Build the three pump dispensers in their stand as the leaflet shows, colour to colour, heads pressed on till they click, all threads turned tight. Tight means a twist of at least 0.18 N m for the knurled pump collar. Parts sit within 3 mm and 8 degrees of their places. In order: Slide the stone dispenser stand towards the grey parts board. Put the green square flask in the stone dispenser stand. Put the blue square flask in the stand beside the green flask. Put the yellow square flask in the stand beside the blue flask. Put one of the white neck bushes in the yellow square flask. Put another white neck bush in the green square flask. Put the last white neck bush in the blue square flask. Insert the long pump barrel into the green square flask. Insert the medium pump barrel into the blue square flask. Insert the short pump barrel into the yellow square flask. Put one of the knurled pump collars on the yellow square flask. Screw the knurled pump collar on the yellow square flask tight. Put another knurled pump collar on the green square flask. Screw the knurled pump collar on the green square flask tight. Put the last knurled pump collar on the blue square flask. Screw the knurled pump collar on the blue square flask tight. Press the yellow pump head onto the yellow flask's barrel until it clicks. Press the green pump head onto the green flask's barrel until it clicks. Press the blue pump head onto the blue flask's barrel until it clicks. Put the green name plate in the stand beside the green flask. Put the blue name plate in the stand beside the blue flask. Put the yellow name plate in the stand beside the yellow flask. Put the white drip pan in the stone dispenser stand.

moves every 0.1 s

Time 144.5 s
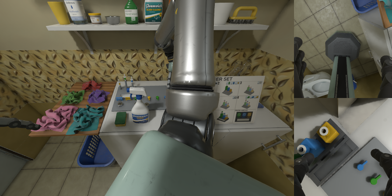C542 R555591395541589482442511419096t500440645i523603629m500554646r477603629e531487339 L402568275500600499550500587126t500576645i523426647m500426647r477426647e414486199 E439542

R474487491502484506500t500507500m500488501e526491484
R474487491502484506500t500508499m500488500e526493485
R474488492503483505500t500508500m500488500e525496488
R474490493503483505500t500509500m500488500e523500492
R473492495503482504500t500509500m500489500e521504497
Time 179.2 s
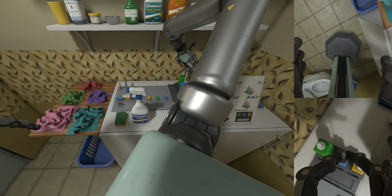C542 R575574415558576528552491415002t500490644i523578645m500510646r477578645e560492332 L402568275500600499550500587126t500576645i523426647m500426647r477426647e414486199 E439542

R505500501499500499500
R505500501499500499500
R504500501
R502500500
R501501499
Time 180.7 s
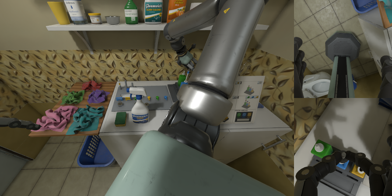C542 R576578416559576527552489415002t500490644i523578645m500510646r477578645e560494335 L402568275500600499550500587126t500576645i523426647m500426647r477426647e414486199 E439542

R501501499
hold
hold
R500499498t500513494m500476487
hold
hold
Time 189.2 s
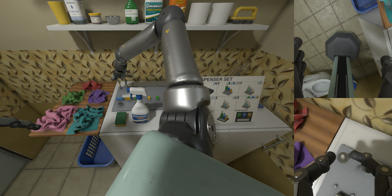C542 R442608427468576556586498551024t500478644i523602629m500520646r477602629e521509357 L403568275500600499550500587126t500576645i523426647m500426647r477426647e415486199 E439542

R501512498
hold
R501500499
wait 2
Rm500499500
Rt500504500m500496500
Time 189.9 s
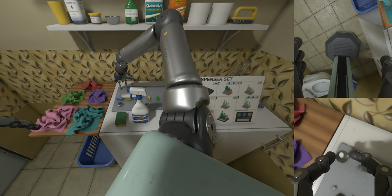C542 R442611427468576556586498552024t500478644i523602629m500520646r477602629e520511358 L403568275500600499550500587126t500576645i523426647m500426647r477426647e414486199 E439542

hold
Rm500496500
Rt500504500m500496500
Rm500496500
Rt500504500m500496500
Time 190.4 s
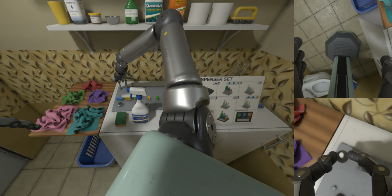C542 R442611427468576556586498552013t500483644i523602629m500514646r477602629e520511358 L403568275500600499550500587126t500576645i523426647m500426647r477426647e414486199 E439542

Rt500504500m500496500
Rm500496500
Rt500504500m500496500
Rm500496500
Rt500502499m500495498
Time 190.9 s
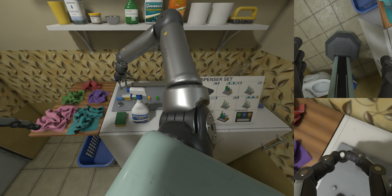C542 R442611427468576556586498552005t500487645i523602629m500510647r477602629e520511358 L403568275500600499550500587126t500576645i523426647m500426647r477426647e414486199 E439542

Rt500508496i500496503m500486493r500496503
Rt500514493i500494505m500478487r500494505
R500497499t500515493i500494505m500477487r500494505
R500487499t500515493i500494505r500494505
R501476498i500494505r500494505
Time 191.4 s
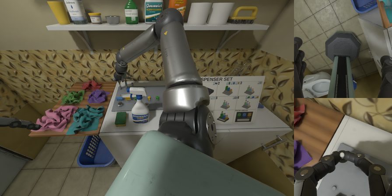C542 R442610427468576556586498551002t500488644i523596634m500508645r477596634e521510357 L403568275500600499550501587126t500576645i523426647m500426647r477426647e415486199 E439542

R501470495500502501500i500493504r500493504
R501471491499504501500i500493504r500493504
R500480481497510502500i500493504r500493504e502495497
R500490472496515503500t500512495i500493504m500481491r500493504e498500500
R501495469495517503500t500514494i500494503m500479489r500494503e493499499
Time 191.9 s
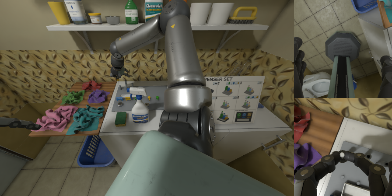C542 R442598420474577557592502539002t500488644i523586641m500508645r477586641e523506355 L403568275500600499550500587126t500576645i523426647m500426647r477426647e414486199 E439542

R501495468495517503500t500515493i500494503m500478488r500494503e491501500
R501495467495518503500i500495503m500477488r500495503e488499499
R502495468495518504500e486500499
R503496469495518503500e487502500
R507497473495518502500
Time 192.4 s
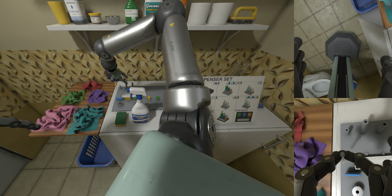C542 R444596403488581557599511506002t500489644i523579645m500508646r477579645e519505354 L403568275500600499550500587126t500576645i523426647m500426647r477426647e415486199 E439542

R511497478495517501500
R516498482496517501500
R522499486496518500500
R526500491496519499500e493495496
R528500494497518498500
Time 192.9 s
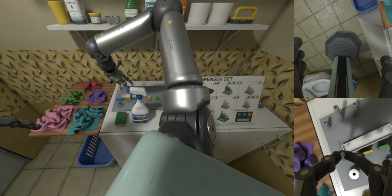C542 R454596395505586551595512471002t500489644i523578645m500508646r477579645e516503352 L403568275500600499550501587126t500576645i523426647m500426647r477426647e415486199 E439542

R530501496497518497500e496494495
R531501496496518498500t500509496i500499500m500484493r500499500e497493494
R531500496497518498500t500505498i500498501m500491496r500498501e499494496
R532501496497518498500i500499500m500490496r500499500e497494495
R532502497496519498500e498495496
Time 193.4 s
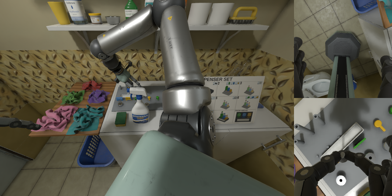C542 R471597393525588541580506440003t500488644i523577645m500509646r477577645e517499350 L403568275500600499550500587126t500576645i523426647m500426647r477426647e414486199 E439542

R531501497496519498500
R531501497497518497500e501500500
R532501497497518497500e501498498
R532500496496518498500e500495496
R531501496496518498500e502498499
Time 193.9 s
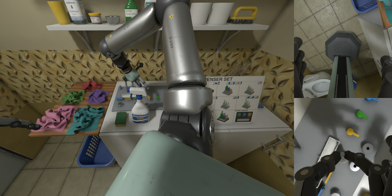C542 R488598391540589523554498416003t500488644i523577645m500509646r477577645e519497348 L403568275500600499550500587126t500576645i523426647m500426647r477426647e414486199 E439542

R531501497497518498500e501500500
R532501497497518498500e501499499
R532501497497518497500e502500500
R532501497497518497500e500500500
R532501496497518498500e502500500
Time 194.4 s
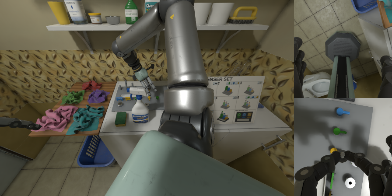C542 R506600390548588503522491403003t500488644i523577645m500509646r477577645e522497348 L403568275500600499550500587126t500576645i523426647m500426647r477426647e414486199 E439542

R532501496496518498500e503502502
R533501496496518498500e500502502
R533501497497518497500e501504503
R532501497497518497500e501504503
R533502496497518498500e499504503
